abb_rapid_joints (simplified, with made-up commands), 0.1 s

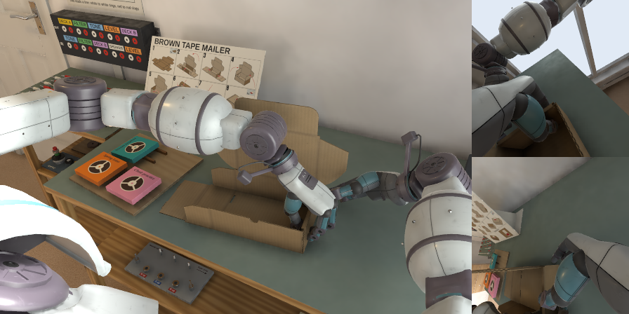R joints 75 51 -45 77 115 -77 36, 739 -270 74, -52 81 -27, 73 25 -63, 51, tips 20 9 153, 21 106 155, 8 54 93. L joints 104 12 -89 92 78 -51 -5, 639 -269 37, 1 0 -100, -10 100 0, 3, tips 21 -38 152, 27 -62 153, 5 -61 153. Torso joints 406. Base. Camera 56 -500 710, 66 47 -59, 54 -84 -6
T_ROB_R: MoveAbsJ [75.2,51.5,-45.1,76.8,115.1,-77.3,36.0], v10, fine, tool0;
T_ROB_R: g_MoveTo 50.9;
T_ROB_R: Set_thumb [20.5,8.8,153.1];
T_ROB_R: Set_index [21.5,106.2,154.5];
T_ROB_R: Set_middle [8.3,54.1,92.9];
T_ROB_L: MoveAbsJ [104.5,12.1,-89.3,92.0,78.0,-51.1,-5.5], v10, fine, tool0;
T_ROB_L: g_MoveTo 2.9;
T_ROB_L: Set_thumb [21.4,-38.3,152.2];
T_ROB_L: Set_index [26.6,-62.4,152.5];
T_ROB_L: Set_middle [5.0,-60.7,153.4];
Set_torso [405.9];
Set_base [0.0,0.0,0.0];

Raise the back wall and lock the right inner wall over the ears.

T_ROB_R: MoveAbsJ [76.5,51.2,-44.0,72.4,115.1,-81.3,29.2], v200, fine, tool0;
T_ROB_R: Set_thumb [21.5,9.9,153.1];
T_ROB_R: Set_index [21.6,106.4,154.6];
T_ROB_R: Set_middle [8.3,54.1,93.0];
T_ROB_L: MoveAbsJ [104.1,12.6,-89.6,92.5,76.4,-50.6,-3.4], v40, fine, tool0;
T_ROB_L: g_MoveTo 0.0;
T_ROB_L: Set_thumb [20.2,-64.2,143.2];
T_ROB_L: Set_index [28.4,-48.7,146.2];
T_ROB_L: Set_middle [6.8,-49.8,148.0];
Set_base [-0.1,-0.1,0.0];
